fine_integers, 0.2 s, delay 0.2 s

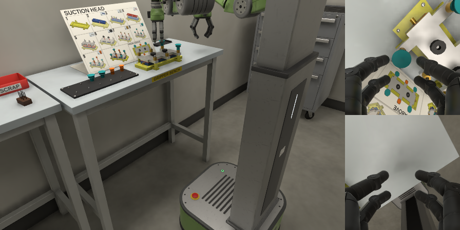R 450 -279 956, 0 0 -100, -59 -81 0, 40, tips 19 -28 147, 18 28 147, -18 28 146, -18 -28 147. L 568 -63 959, 0 0 -100, -70 71 0, 41, tips 18 29 147, 18 -28 147, -18 -28 147, -18 28 147. Base. Camera -385 821 1258, 60 -62 -51, -72 -69 -2
44969,-27891,95550,29846,-9763,-43,3980,1889,-2828,14680,1842,2752,14690,-1842,2789,14626,-1842,-2789,14681,56790,-6339,95902,-11942,29045,-39,4081,1793,2854,14693,1842,-2828,14700,-1842,-2766,14669,-1842,2755,14661,0,0,0

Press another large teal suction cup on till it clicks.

44964,-27874,95553,29831,-9758,-34,4009,1889,-2883,14678,1842,2831,14733,-1842,2804,14624,-1842,-2817,14687,55397,-4884,96373,-11945,29074,-11,4051,1793,2850,14690,1842,-2838,14697,-1842,-2832,14656,-1842,2793,14652,-2,-1,-1
